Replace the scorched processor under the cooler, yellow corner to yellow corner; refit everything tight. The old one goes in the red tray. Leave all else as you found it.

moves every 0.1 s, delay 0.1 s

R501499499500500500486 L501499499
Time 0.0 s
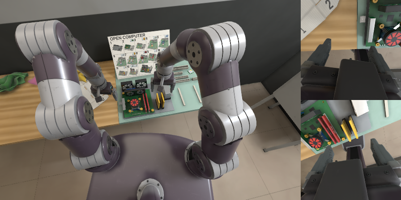C561 R517654350500600501600500495094e534547304 L439667343500600499600500496094e446549310

R494501496 L494499499
R483505492 L483499500
R470509487 L470499500
R460512484 L460499501
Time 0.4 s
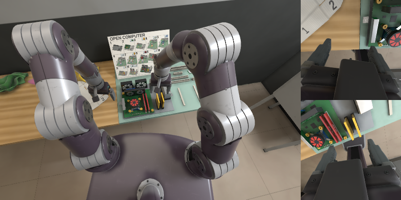C561 R510656347500600500600500495080e529548304 L432667343501600499600499495094e442549310

R455513482 L454499501
R453514481 L452500501501500501500
R453514481 L453499501
R454514480 L457499500
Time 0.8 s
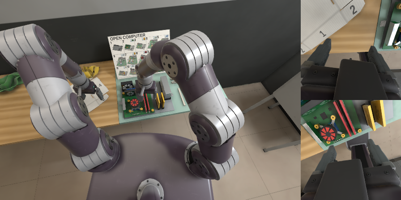C561 R490662340501600500600499495080e518553303 L413667344501600500600499496094e431552309

R455514481 L466499500
R457513482 L476499500
R465511485500499501500 L486498500
R475507489
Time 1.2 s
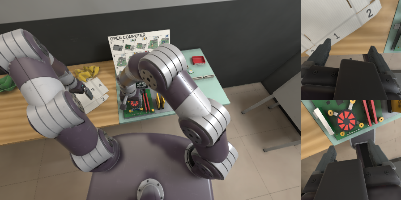C561 R474668333501600500600499495080e509558301 L402667344501600500600499496094e426554309

R486503493
R495501497
L501499499
R501499499
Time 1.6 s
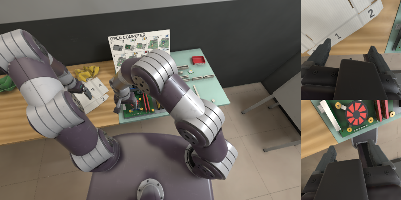C561 R468670331500600500600500496080e504561300 L402667344500600500600500496094e426554309

hold
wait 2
R502498498 L502498498
hold
L502498498
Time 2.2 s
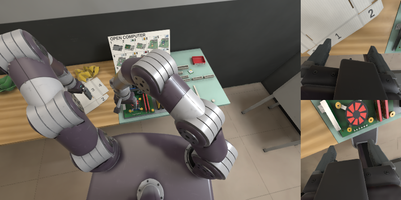C561 R469669331500600500600500496080e505560300 L402667344500600500600500496094e426554309

hold
hold
B501499501
B506492510
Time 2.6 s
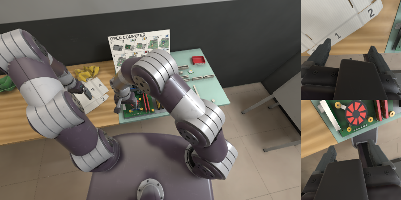C561 R469669331500600500600500496080e505560300 L402667344500600500600500496094e426554309

B515481525
B525469540
B533462549
B536458554
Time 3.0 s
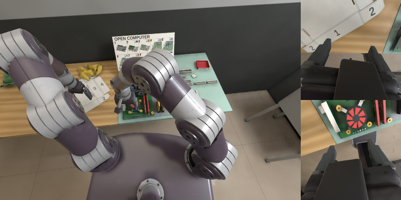C561 R470669331500600501600500496080e505560300 L403667345501600500600499496094e427554310

B534459553
B529465545
B521476532
B511488517
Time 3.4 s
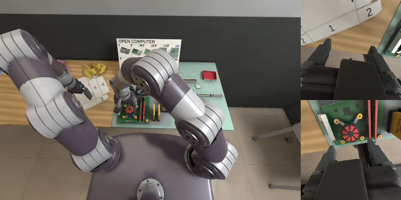C561 R468669330499600500600501496080e502560298 L401667344500600500600500496094e423554308

hold
hold
hold
hold
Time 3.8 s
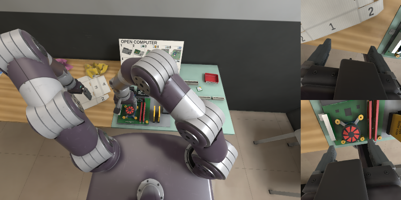C561 R469669330500600500600500496080e505560300 L402667344501600500600499496094e426554309

hold
hold
hold
hold
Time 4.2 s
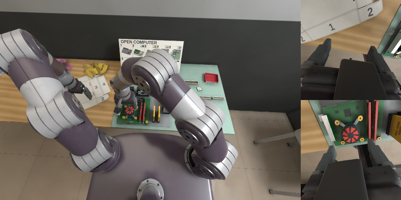C561 R469669331500600500600500496080e504560300 L402667344500600500600500496094e425554308

R501512501
R502525503500501500500
R502531503
R502530502500501500500
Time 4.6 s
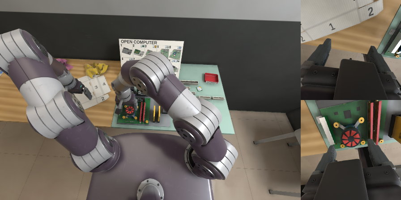C561 R469678332500600500600500495080e502566303 L402667344500600500600500496094e426554309

R502526500
R501520500
R501511499
hold
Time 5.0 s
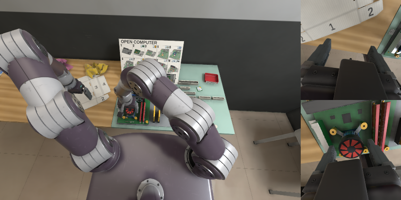C561 R469687332500600500600500494080e500572305 L402667344500600500600500496094e426554309

hold
R501499499500500500460
R501499499500500500460
R501499499500500500460
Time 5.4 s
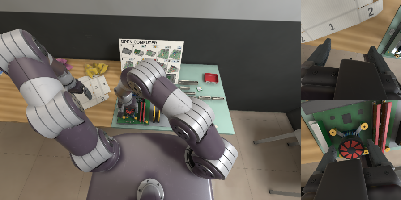C561 R469687332500600500600500494059e499573306 L402667344500600500600500496094e426554309

R500499499500500500490
R500499499500500501490
R500499499501500501490
hold
hold
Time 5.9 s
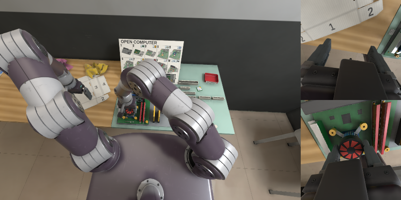C561 R469687332501600500600499495058e499573305 L402667344500600500600500496094e426554309

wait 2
R500496499
R500493499
R500490499
R500487499
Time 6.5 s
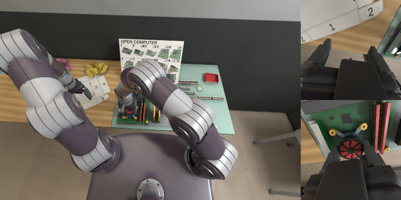C561 R469687332500600500600500495058e500572304 L402667344500600500600500496094e426554308

R500485499 L502498498
R502493498
R501496499
hold
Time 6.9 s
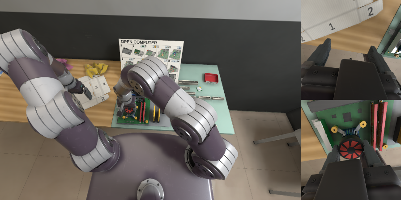C561 R469683332500600500600500495058e501570304 L402667344500600500600500496094e426554309

R501499499
hold
R502497499
R506488499
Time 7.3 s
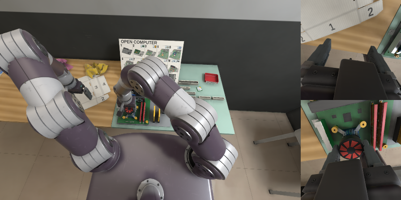C561 R469682332500600500600500495058e501569304 L402667344500600500600500496094e426554309

R512479500
R529479501
R545483502
R554486503
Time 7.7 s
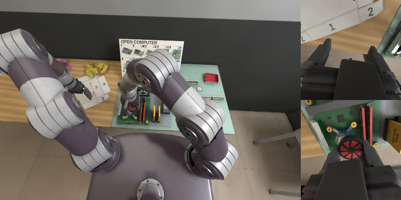C561 R478675333499600501600501495058e506563303 L402667344501600500600499496094e426554309

R556489503499500499500
R556493502
R556497502
R556499503
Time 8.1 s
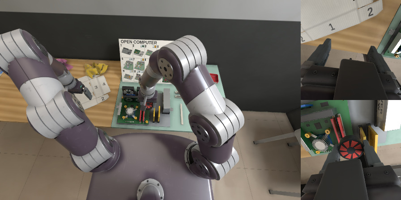C561 R503671335499600500600501495058e523554305 L402667344500600500600500496094e426554309

R556499503
R557500503
R557502503
R556506503
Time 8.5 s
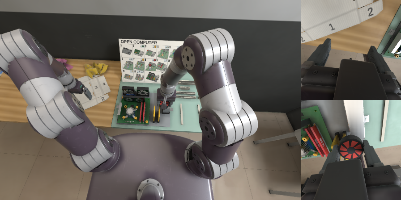C561 R527672337499600500600501495058e536552308 L402667344500600500600500496094e425554309

R555510503
R555513503
R555515503
R554515503
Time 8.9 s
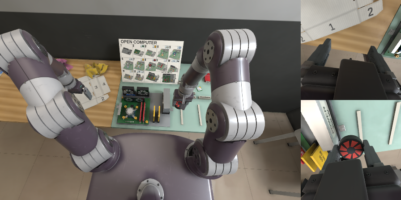C561 R547676339499600500600501495058e547554312 L402667344500600500600500496094e425554309

R554515503
R554515503
R555516503
R555516504
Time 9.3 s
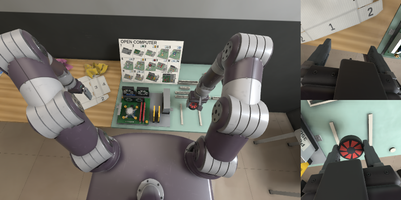C561 R573684341500600500600500495058e566561316 L402667344500600500600500496094e425554309

R554515504
R554515503
R555515503501500500500
R555515503
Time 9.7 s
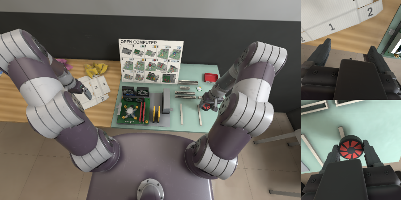C561 R596690342499600500600501494058e582570317 L401667344500600500600500496094e425554309

R554515504500500499500
R551515504
R546514503
R531514501
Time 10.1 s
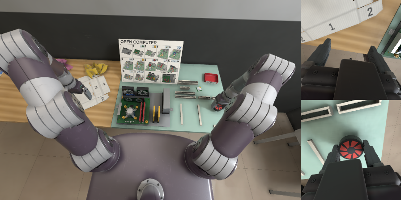C561 R617697344499600500600501494058e595580316 L401667344500600500600500496094e425554308

R516514501
R506513500
R501510500
R500506499
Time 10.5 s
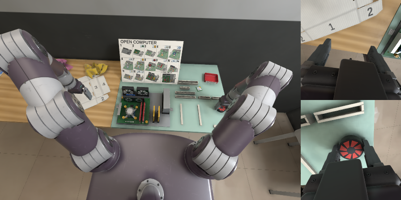C561 R621702344500600500600500494058e597586316 L401667344500600500600500496094e425554309

hold
hold
hold
R499502499500500501518
hold
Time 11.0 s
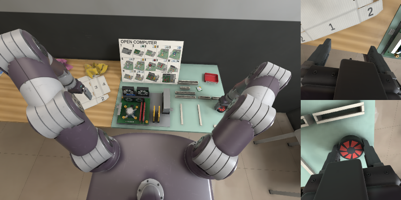C561 R621702345501600500600499494058e598586316 L402667344500600500600500496094e425554309

hold
R500500499
R500493499
R500481499
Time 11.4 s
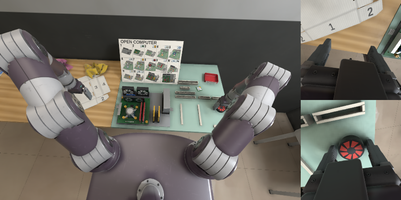C561 R621702344500600500600500494076e597585316 L401667344500600500600500496094e425554309

R494469498500502500500
R483463496500506500500
R469467494500512500500
R455478493500518500500
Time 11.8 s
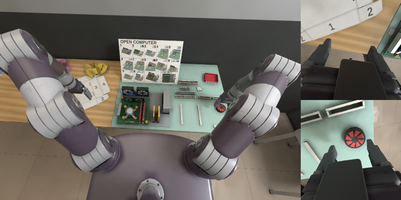C561 R614689343501600500599499485076e591572313 L401667344500600500600500496094e425554309

R448486492500521500500
R446489491500522501500
R446490491500522501500
R446489491499522501500
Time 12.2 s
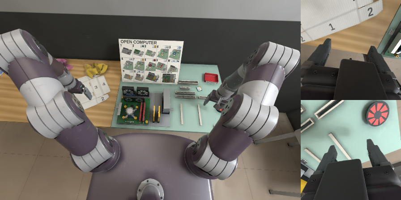C561 R592683340501600501589499455076e578563313 L401667344500600500600500496094e425554309

R446489491499522501500
R446489490500522501500
R446489490500522501500
R446489491500523501500
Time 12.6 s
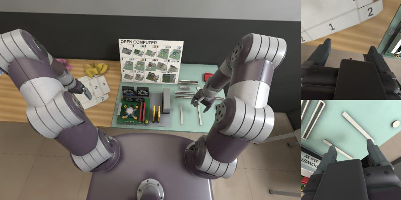C561 R572679337501600500573499432076e567558312 L402667344500600500600500496094e425554309

R446490491500523501460e464488498 Le500501500
R446489491500522501460
R446490491500522501460
R446490491500522501500
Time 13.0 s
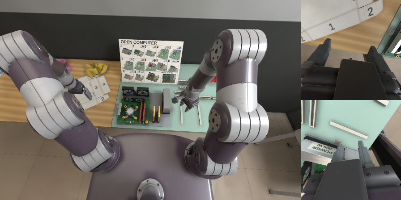C561 R546675333501600500543500410022e547552309 L402667344500600500600500496094e425555309

R446491490500522501500
R446494491500522501500
R446496492500522501500
R446498491500523501500
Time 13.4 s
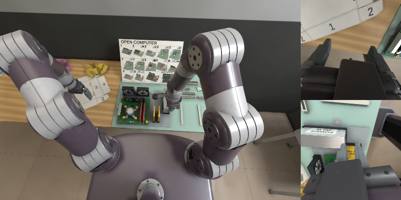C561 R526672330501600500516500401021e536550306 L402667344500600500600500496094e426555309

R445499491500523501500
R445500491500522501500
R445501491500522501500
R446503491500522502500
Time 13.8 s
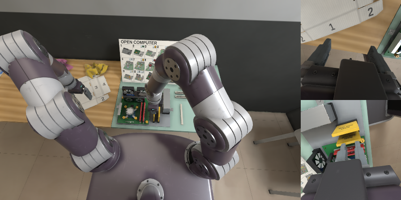C561 R500672326502600500479500402021e519553301 L402667344500600500600500496094e426555309

R447508491500522502500
R450517492500522501500
R462525494501518501500
R479530496
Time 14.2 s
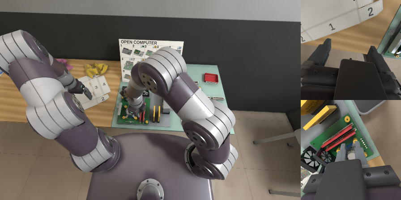C561 R481678323501600500453500412021e509559300 L402667344500600500600500496094e426555309

R492528497500503501500
R498520498
R501511499
R501505499
